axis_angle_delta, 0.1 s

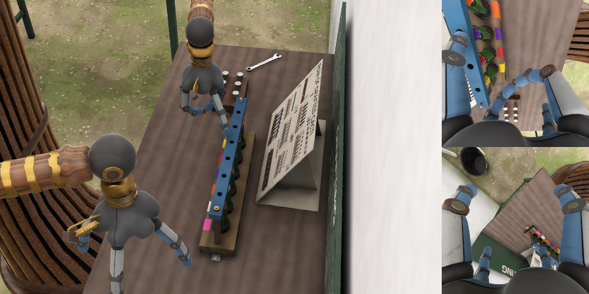R 557 -594 380, 0 0 -100, 0 100 0, 195, tips 0 -110 179, 109 0 179, 0 109 179, -109 0 179. L 570 53 205, 0 -4 -100, -72 -69 3, 7, tips 0 13 162, 121 0 174, 0 -13 162, -121 0 174. Base. Camera 859 -1196 1328, -13 69 -71, 99 17 -2

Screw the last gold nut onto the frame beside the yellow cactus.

right position: 0.0 0.0 0.0; rotation: -0.90 -0.44 -0.01 0.1
left position: 1.8 2.4 0.8; rotation: -0.04 0.05 1.00 9.2; gripper: 0.0; thumb: 0.0 -0.2 -0.1; index: 0.0 0.0 0.0; middle: 0.0 0.4 -0.2; ring: 0.0 0.0 0.0
